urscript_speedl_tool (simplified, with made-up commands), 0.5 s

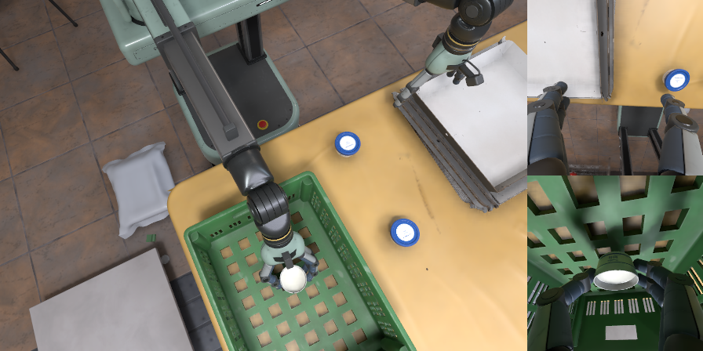R 14 799 48, 18 86 -47, 94 0 35, 50, tips 0 -33 146, 12 32 147, -12 34 146. L 330 689 453, 0 100 0, -90 0 -44, 126, tips 0 75 145, 12 -74 147, -12 -74 147. Camera 857, -6 94 34, 100 6 0

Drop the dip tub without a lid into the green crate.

right: speedl(in_tool([0.013, 0.001, 0.025, 0.00, 0.00, 0.00]), a=5)
right: rq_move(153)
right: set_thumb([0.000, -0.014, 0.002])
right: set_index([0.000, 0.008, 0.000])
right: set_middle([0.000, 0.011, 0.000])
left: speedl(in_tool([0.000, 0.000, 0.000, 0.00, 0.00, 0.00]), a=5)
left: rq_move(0)
left: set_thumb([0.000, 0.000, 0.000])
left: set_index([0.000, 0.000, 0.000])
left: set_middle([0.000, 0.000, 0.000])
